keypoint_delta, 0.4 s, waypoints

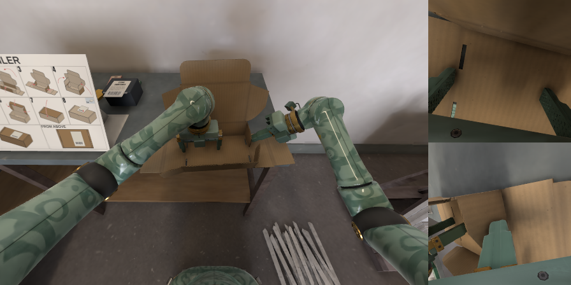R 139 429 361, -72 68 13, 69 72 6, 0. L -46 450 336, -1 99 12, 100 0 9, 110. Base. Head 0 52. Camera 466, 0 78 62, 100 0 0

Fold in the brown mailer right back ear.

R448501499500498513500498513 L500508500504501498495500499 B500500500 E500500
